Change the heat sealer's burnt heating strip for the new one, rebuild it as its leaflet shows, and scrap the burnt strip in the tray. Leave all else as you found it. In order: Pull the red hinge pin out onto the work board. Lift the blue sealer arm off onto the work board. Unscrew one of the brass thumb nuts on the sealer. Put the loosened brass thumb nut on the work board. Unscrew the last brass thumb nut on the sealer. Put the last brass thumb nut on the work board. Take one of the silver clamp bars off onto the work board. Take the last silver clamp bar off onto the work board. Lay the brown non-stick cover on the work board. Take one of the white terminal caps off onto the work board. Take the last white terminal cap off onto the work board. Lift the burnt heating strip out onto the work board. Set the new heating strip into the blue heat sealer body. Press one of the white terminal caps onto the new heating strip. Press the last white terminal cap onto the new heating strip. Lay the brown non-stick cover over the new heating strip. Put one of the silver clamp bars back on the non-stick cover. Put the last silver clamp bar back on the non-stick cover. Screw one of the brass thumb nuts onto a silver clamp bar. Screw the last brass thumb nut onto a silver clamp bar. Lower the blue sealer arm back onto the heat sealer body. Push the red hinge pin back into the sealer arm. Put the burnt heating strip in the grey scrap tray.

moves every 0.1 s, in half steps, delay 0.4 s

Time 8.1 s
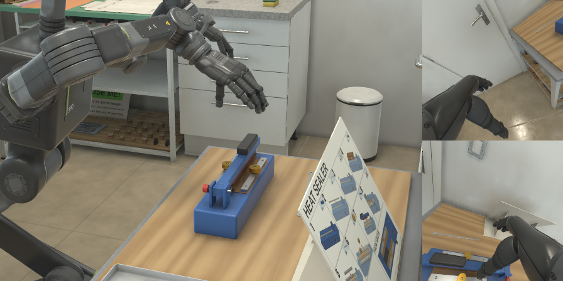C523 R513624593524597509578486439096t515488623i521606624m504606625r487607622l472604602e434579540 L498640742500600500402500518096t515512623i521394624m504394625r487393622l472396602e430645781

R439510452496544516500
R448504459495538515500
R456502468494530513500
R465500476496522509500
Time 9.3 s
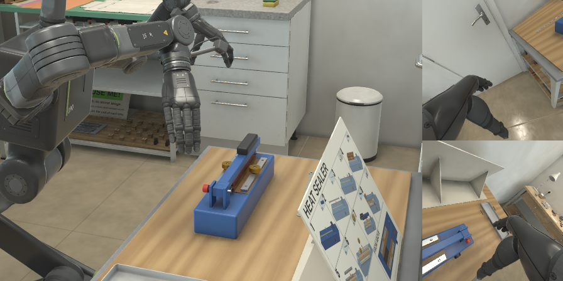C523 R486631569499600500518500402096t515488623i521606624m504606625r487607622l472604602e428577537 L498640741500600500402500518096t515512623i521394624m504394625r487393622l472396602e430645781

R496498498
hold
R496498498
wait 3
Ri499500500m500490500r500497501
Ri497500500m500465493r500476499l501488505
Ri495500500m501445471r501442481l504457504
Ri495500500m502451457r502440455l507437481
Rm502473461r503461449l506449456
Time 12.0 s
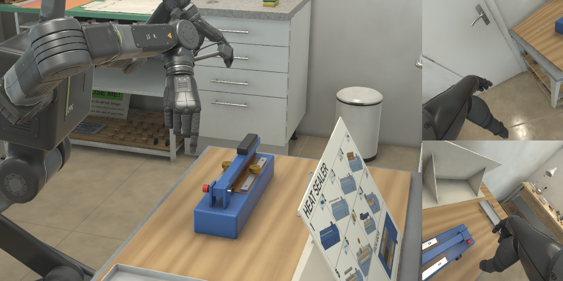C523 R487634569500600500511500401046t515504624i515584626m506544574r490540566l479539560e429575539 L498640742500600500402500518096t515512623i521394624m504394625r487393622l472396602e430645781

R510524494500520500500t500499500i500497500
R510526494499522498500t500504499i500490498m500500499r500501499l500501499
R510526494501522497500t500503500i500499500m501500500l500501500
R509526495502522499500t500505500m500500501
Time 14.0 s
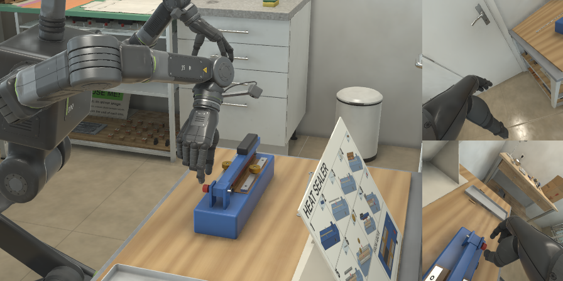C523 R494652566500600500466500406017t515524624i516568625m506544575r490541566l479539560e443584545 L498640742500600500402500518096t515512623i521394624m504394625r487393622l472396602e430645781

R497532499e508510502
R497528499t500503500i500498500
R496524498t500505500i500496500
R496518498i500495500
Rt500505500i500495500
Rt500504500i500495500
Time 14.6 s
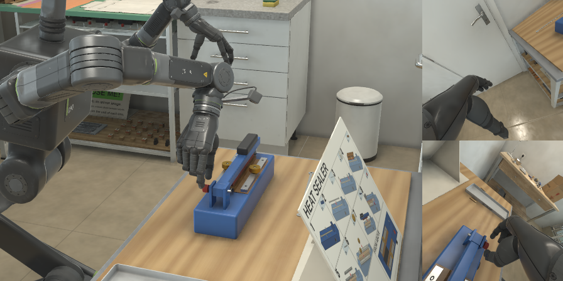C523 R494656566500600500466500406017t515524624i516568625m506544575r490541566l479540560e444584545 L499640742500600500402500518096t515512623i521394624m504394625r487393622l472396602e430645781

Rt499504500i500495500
R499498498t499499500i500495500
Rt500502499i500498499
Rt501507498i501494498m500500498r500500498l500500498
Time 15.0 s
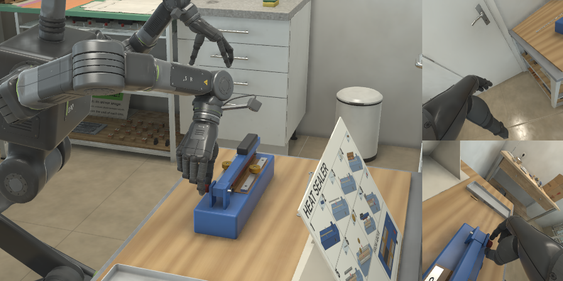C523 R494660566500600500466500406009t516529624i516563625m506544575r490541566l479540560e445586545 L498640741500600500402500518096t515512623i521394624m504394625r487393622l472396602e430645781

Rt501510498i501494498m500500497r500500497
Rl500500497
Rm500500497r500500497
R491498501t500507498i501493498m500500497r500500497l501500498
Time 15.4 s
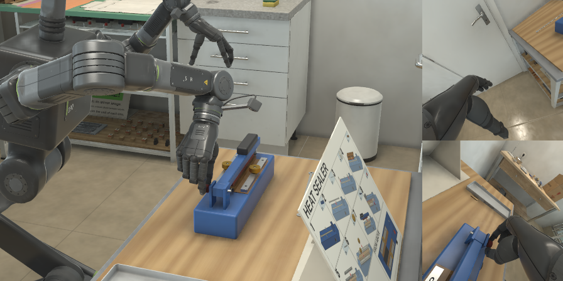C523 R494660566500600500466500406007t515530625i516560626m506544575r490541566l479539560e445586545 L498640741500600500402500518096t515512623i521394624m504394625r487393622l472396602e430645781

R480498505m500500497l501501498
R468498509m500500497r500500497l500501498
R460498512
R459498513t501507498m500500497r499501497l500500498
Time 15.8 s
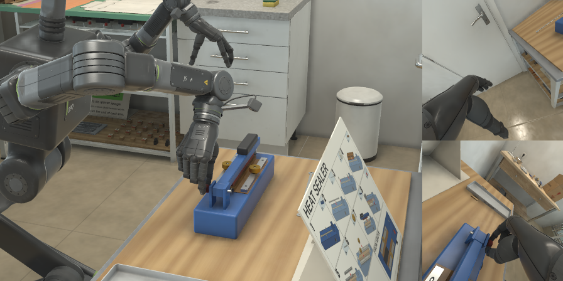C523 R494660566500600500466500406005t515532624i516560626m506544572r490541563l479540557e445586545 L498640742500600500402500518096t515512623i521394624m504394625r487393622l472396602e430645781

R459498513
R462498511m500500497l500501498
R464498510
R472500507
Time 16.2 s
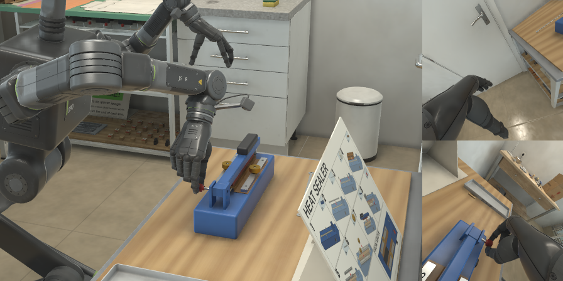C523 R490660568500600500466500406005t515532624i516560626m506544568r491541560l479541555e443586544 L498640741500600500402500518096t515512623i521394624m504394625r487393622l472396602e430645781

R484498505
hold
hold
hold
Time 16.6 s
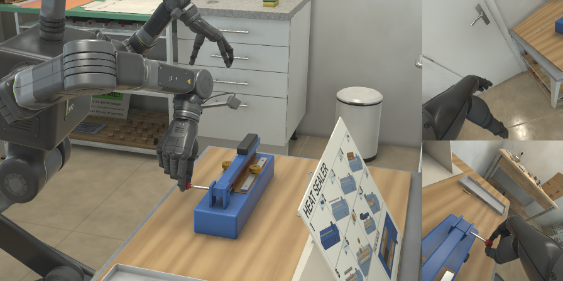C523 R482660570500600500466500406005t515532624i516560626m507544565r490541558l478541552e441585542 L498640742500600500402500518096t515512623i521394624m504394625r487393622l472396602e430645781

hold
R501478490e490486499
R508460479e481480495
R523448452501500502500e474484487
R537456425502500503500e475496482
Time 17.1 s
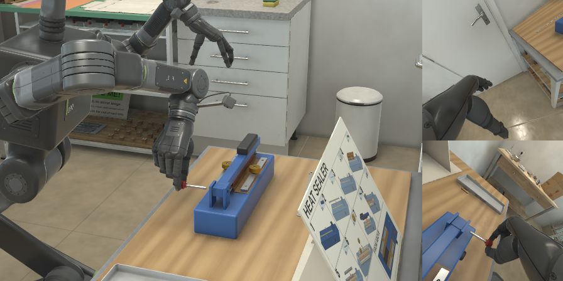C523 R481660571500600500466500406005t515532624i516560626m507544565r490541558l478541552e441585541 L498640742500600500402500518096t515512623i521394624m504394625r487393622l472396602e430645781

R547464403502502503500
R550474396502502503500
R550480396500502504500
R552480395500502504500
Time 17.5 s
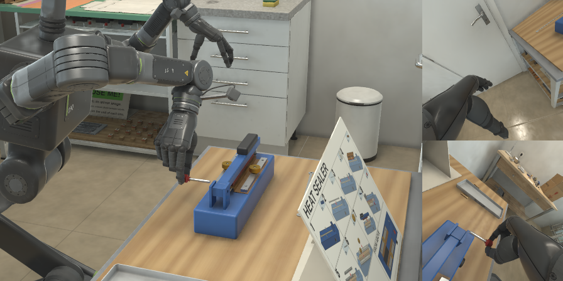C523 R484653565499600500466500406005t515532624i516560626m507544565r490541558l478541552e438583540 L498640742500600500402500518096t515512623i521394624m504394625r487393622l472396602e430645781

R550480396500502504500e511510503
R548482400500502504500e514508508
R542484413e523510512
R535488429499500503500e522510513
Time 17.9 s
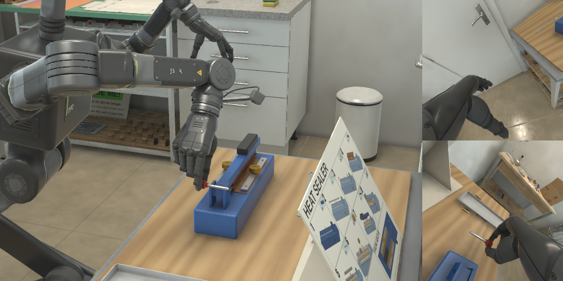C523 R494648546496600502465501406005t515532624i516560626m507544565r490541558l478541552e435584537 L498640741500600500402500518096t515512623i521394624m504394625r487393622l472396602e430645781

R523498452
R513508471
R508530486
R503552494
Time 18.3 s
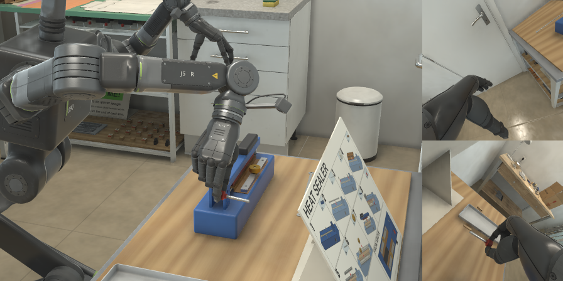C523 R503645528493600503464500407005t515532624i516560626m507544565r490541558l478541552e437586538 L498640741500600500402500518096t515512623i521394624m504394625r487393622l472396602e430645781

R500566496
R499572498
R499570498e511526498
R497570499e511528498
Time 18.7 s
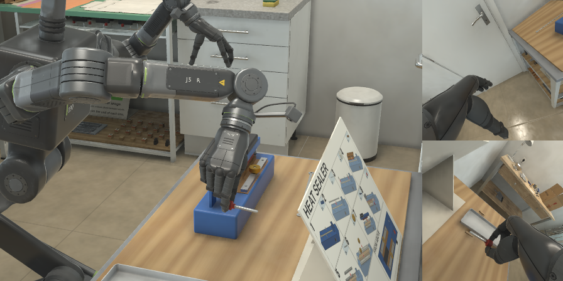C523 R506648523492600503464500407005t515532624i516560626m507544565r490541558l478541552e440588539 L498640741500600500402500518096t515512623i521394624m504394625r487393622l472396602e430645781

R498570501e510542494
R497572499e506550490
R497568499e511544496
R497562499e509534499
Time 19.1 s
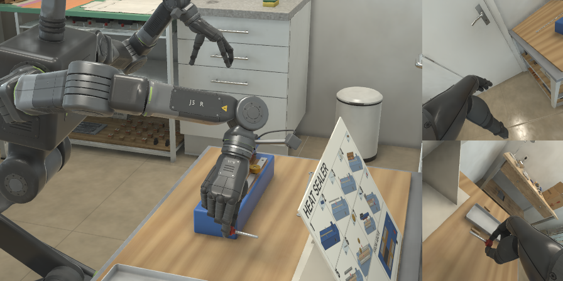C523 R506662522492600503464500407005t515532624i516560626m507544565r490541558l478541552e442594538 L498640741500600500402500518096t515512623i521394624m504394625r487393622l472396602e430645781

R498548501e511526503
R497532499t501505499i501494498r500501500e508518502
R499516498t500502500i500498500e504508502
R497508499t500499500i500501500r500499500
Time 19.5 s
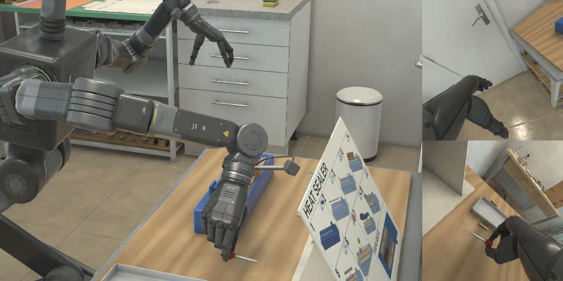C523 R506676522492600503464500407005t515532624i516560626m507544565r490541558l478541552e443602537 L498640741500600500402500518096t515512623i521394624m504394625r487393622l472396602e430645781

Rt500499500i500502500r500499500
Rt500498500i500502500
Rt500498500i499503500
Rt500494500i499507500m500500502r500500501l500499501
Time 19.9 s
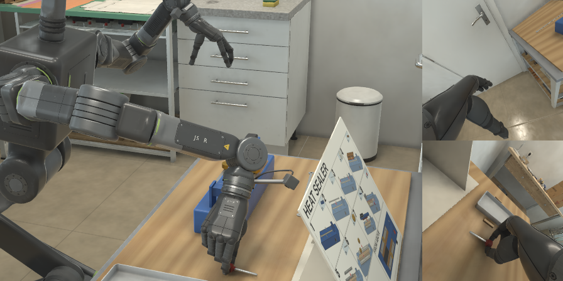C523 R506682522492600503464500407006t515531625i515560626m507544565r490542558l478541552e445606537 L498640741500600500402500518096t515512623i521394624m504394625r487393622l472396602e430645781

Rt500492500i499510500r500499504l500499504
Rt500492500i500509500m500497504
Rt500493500i500507500m500498505l500500503
R499488498m500498504r500500502
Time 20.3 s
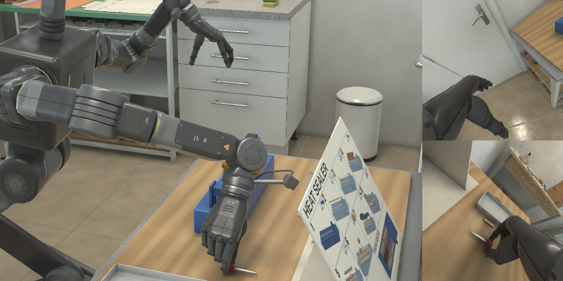C523 R506682522492600503464500407008t515530624i515562625m507544565r490541558l478541552e445606537 L498640741500600500402500518096t515512623i521394624m504394625r487393622l472396602e430645781

R499470498t500499500i500501500m500502505r500500505l501499504
R499450498t500506499i500496499r500500504l501499503
R497436499t501511499i501491499m500502499r500501500l501499500
R497428499t500503500i500497500m499500501r500500501l500500501
